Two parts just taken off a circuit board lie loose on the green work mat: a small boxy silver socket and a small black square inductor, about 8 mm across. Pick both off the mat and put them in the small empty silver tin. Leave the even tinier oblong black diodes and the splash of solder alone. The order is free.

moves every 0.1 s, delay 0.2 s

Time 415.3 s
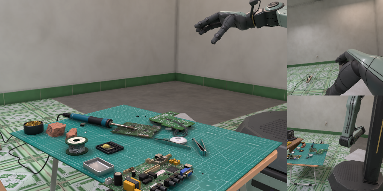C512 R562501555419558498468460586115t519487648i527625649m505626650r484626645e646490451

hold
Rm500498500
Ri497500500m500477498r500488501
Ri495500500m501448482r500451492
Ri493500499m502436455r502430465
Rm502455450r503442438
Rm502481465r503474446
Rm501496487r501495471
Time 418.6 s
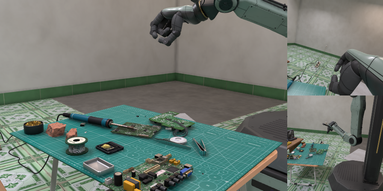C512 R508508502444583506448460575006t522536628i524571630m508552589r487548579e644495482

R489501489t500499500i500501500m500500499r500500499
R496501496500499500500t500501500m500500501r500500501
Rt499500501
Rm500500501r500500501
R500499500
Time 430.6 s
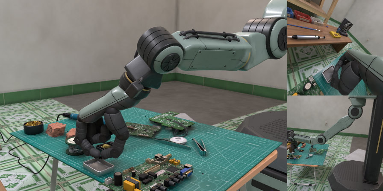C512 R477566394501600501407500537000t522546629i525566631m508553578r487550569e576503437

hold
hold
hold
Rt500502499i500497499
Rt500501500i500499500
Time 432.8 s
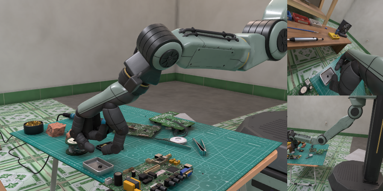C512 R475562397497600499407498537007t522538629i524576630m508552588r487548578e576505439

R493494528494502517500m500500501
R493496527494502517500
R494498527494502517500
R494499526494502517500
R494500526494502518500
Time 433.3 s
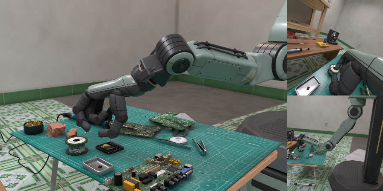C512 R470558412468594488412475541010t522536629i523577630m508552589r487548579e589519453

R493500529495502517500
R491500532496503515500
R489500534500503505500
R489500534505503494500
R489498529507504488500
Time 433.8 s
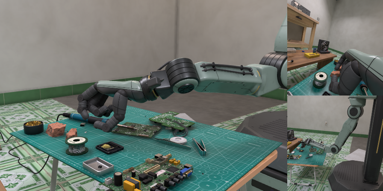C512 R465557426444581482423457547010t522536629i523577630m508552589r487548579e599527463

R490499523508504485500
R491499520508503484500
R492499519508503484500
R492500519508503484500
R492500518509503484500
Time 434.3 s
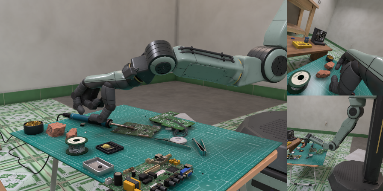C512 R460557442464593497417470547010t522536629i523577630m508552589r487548579e589523464

R492500518509503484500
R492501519508503484500
R491502518507503484500
R491502518507502485500
R491504521507502488500
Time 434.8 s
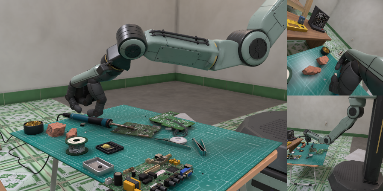C512 R456558453493599513414488549010t522536629i523577630m508552589r487548579e572511461

R492506522505501491500
R494506518
R496505512500500499500
R499504506
R499502502
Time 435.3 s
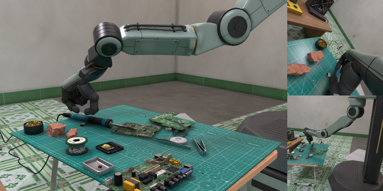C512 R453561464511597522414498550010t522536629i523577630m508552589r487548579e558496461

hold
hold
hold
R500506499
R500513499
R500515499
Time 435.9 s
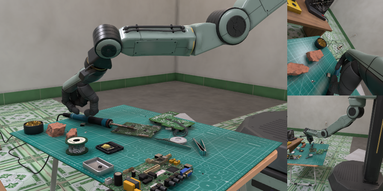C512 R453562465511597522413498550010t522536629i523577630m508552589r487548579e558496462

R500513499
R500510500
R500509500
R500506500
R500503500
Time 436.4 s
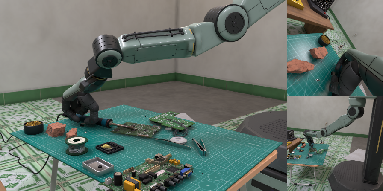C512 R453569465511597522413498550010t522536629i523577630m508552589r487548579e556494461

R500502500
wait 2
Rt501502500i500499501
Rt500505500i500496501
hold
Rt500503500i501495500
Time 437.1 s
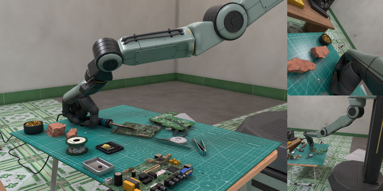C512 R452570465510597521413498550009t522536629i523577630m508552589r487548579e556493461

Ri500495500
Ri500495500
Rt500502500i500496501
Rt500503500i500496501
Rt500499500i500499500
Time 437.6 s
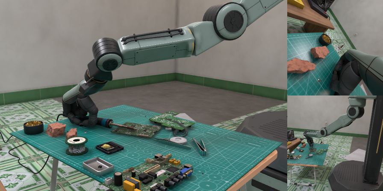C512 R452570465510597521414498550002t522541629i524570630m508552589r487548579e556493461

Rt500501498i500498498m500500499r500500499
Rt501503497i501496497m500500496r500500496
R501499500t501504498
R501495500m500500496r500500496
R500491500t500503500i500497499m500500496r500500497
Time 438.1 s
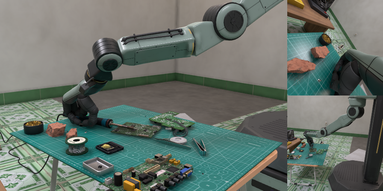C512 R452571465510597521414498550000t522541627i524569630m508552587r487548577e556493461

R500489500t500501500i500499500m500500496r500500497
R501488500m500500497r500501497
R501489500t500502500i500498500r500502499
R500492500r500501500
Rm500500501
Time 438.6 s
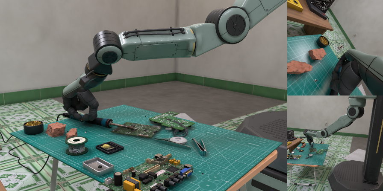C512 R453565465510597521413498550000t522541628i524569630m508552581r487549572e557495462

Rt500503499
Ri500497499
R500499498
R503493490500500501500t501504498i501496498m500501499
R505488482499499503500r500501499
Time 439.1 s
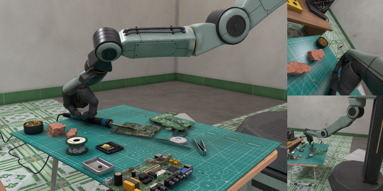C512 R453564465511597521413498550000t522542629i524569631m508552582r487550572e558496462

R507489480497499508500m500501498r500501498
R508492481495499512500t501506497i501495497m500500497r500501497
R508495482493498515500i501494497m500500497
R508496482492498516500t501507497i501493497m500500497r500501498
R508498482492498516500t501508496i501493496m500501498
